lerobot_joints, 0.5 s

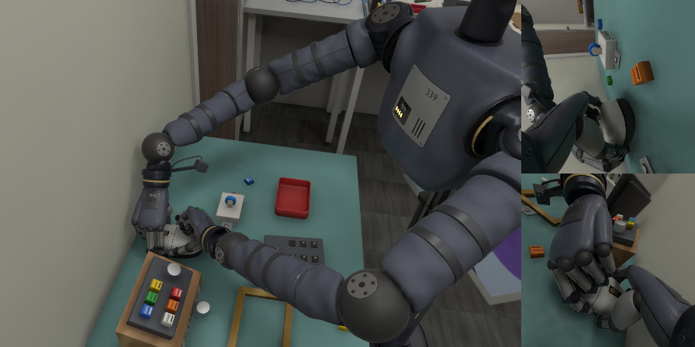R joints 57 19 -65 53 90 -55 -52, 629 -69 16, -2 4 -100, 34 94 3, 60, tips 16 10 124, 24 87 125, 6 83 125, -10 40 60, -21 40 54. L joints 68 22 -107 78 56 2 -46, 596 -58 34, 74 -30 -60, 33 94 -6, 44, tips 14 -5 125, 15 -84 126, 6 -45 63, -10 -43 56, -22 -42 51. Torso joints 816. Camera 604 555 797, -23 -70 -68, -97 25 6
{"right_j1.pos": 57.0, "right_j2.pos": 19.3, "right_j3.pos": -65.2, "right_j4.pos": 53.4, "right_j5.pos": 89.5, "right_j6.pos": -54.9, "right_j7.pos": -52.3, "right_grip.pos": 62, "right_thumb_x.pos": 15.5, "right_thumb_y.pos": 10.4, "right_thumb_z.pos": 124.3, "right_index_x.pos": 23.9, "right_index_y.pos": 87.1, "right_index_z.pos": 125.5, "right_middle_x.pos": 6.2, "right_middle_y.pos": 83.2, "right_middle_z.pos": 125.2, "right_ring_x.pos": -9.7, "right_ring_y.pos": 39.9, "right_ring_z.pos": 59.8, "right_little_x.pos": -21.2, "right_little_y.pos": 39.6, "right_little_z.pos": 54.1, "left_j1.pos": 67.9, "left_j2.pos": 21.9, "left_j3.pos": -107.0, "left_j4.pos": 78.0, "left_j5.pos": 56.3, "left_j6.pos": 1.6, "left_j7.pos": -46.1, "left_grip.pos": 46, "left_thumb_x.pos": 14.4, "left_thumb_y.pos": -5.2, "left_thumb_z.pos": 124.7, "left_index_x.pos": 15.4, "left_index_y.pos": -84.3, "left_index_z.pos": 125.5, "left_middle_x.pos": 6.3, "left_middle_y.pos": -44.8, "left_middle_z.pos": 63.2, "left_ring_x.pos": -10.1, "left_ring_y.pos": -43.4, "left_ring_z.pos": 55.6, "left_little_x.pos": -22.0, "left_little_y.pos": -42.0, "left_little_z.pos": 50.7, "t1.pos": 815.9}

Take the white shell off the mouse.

{"right_j1.pos": 55.8, "right_j2.pos": 18.0, "right_j3.pos": -64.5, "right_j4.pos": 50.0, "right_j5.pos": 90.5, "right_j6.pos": -54.2, "right_j7.pos": -55.7, "right_grip.pos": 47, "right_thumb_x.pos": 17.1, "right_thumb_y.pos": 44.5, "right_thumb_z.pos": 117.2, "right_index_x.pos": 22.6, "right_index_y.pos": 71.8, "right_index_z.pos": 124.4, "right_middle_x.pos": 5.9, "right_middle_y.pos": 66.9, "right_middle_z.pos": 121.9, "right_ring_x.pos": -9.7, "right_ring_y.pos": 41.4, "right_ring_z.pos": 56.6, "right_little_x.pos": -21.2, "right_little_y.pos": 40.5, "right_little_z.pos": 52.5, "left_j1.pos": 71.6, "left_j2.pos": 21.2, "left_j3.pos": -114.7, "left_j4.pos": 75.5, "left_j5.pos": 57.7, "left_j6.pos": 14.1, "left_j7.pos": -37.5, "left_grip.pos": 30, "left_thumb_x.pos": 18.2, "left_thumb_y.pos": -38.0, "left_thumb_z.pos": 120.7, "left_index_x.pos": 17.9, "left_index_y.pos": -52.5, "left_index_z.pos": 119.5, "left_middle_x.pos": 6.3, "left_middle_y.pos": -44.8, "left_middle_z.pos": 63.1, "left_ring_x.pos": -10.2, "left_ring_y.pos": -43.7, "left_ring_z.pos": 55.4, "left_little_x.pos": -21.6, "left_little_y.pos": -42.0, "left_little_z.pos": 50.7, "t1.pos": 815.0}
